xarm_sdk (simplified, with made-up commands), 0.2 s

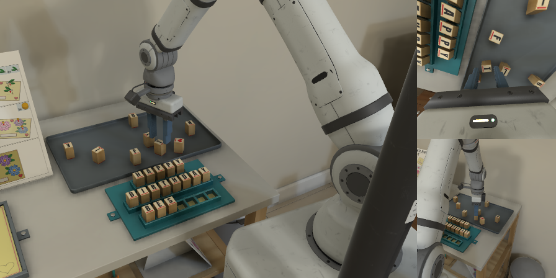R 565 175 60, -1 0 -100, 85 53 0, 34. Base. Camera -284 480 670, 73 -38 -57, -43 -90 5
arm.set_servo_cartesian([564.6, 175.1, 60.4, -179.7, -0.3, 121.9])
arm.set_gripper_position(261)
base.move(0.0, 0.0, 0.0)

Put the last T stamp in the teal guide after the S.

arm.set_servo_cartesian([565.3, 175.9, 53.6, -179.8, -0.3, 121.9])
base.move(-0.1, 0.0, 0.0)
